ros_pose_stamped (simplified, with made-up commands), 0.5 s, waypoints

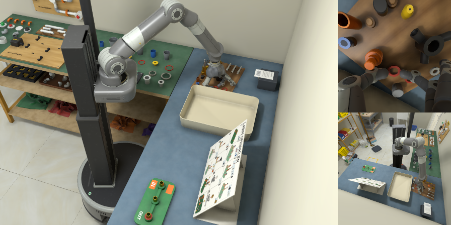R 633 233 17, 11 -5 -99, 92 38 8, 26, tips 0 -27 158, 30 116 164, 0 22 160, -30 115 165. Base. Camera 337 -1371 1413, 0 70 -71, 100 -1 0
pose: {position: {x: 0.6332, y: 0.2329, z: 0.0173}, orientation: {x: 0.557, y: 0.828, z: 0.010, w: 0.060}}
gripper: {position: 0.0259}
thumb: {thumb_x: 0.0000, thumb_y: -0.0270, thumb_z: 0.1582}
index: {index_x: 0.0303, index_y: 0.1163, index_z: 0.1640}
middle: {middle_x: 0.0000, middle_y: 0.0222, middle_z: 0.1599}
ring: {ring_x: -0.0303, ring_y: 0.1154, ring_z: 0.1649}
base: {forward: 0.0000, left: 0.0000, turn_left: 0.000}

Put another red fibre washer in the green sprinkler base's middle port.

pose: {position: {x: 0.6332, y: 0.2332, z: 0.0414}, orientation: {x: 0.557, y: 0.828, z: 0.011, w: 0.061}}
gripper: {position: 0.0109}
thumb: {thumb_x: 0.0000, thumb_y: -0.0233, thumb_z: 0.1566}
index: {index_x: 0.0303, index_y: 0.1036, index_z: 0.1719}
middle: {middle_x: 0.0000, middle_y: 0.0178, middle_z: 0.1581}
ring: {ring_x: -0.0303, ring_y: 0.1075, ring_z: 0.1701}
base: {forward: -0.0001, left: 0.0000, turn_left: 0.000}
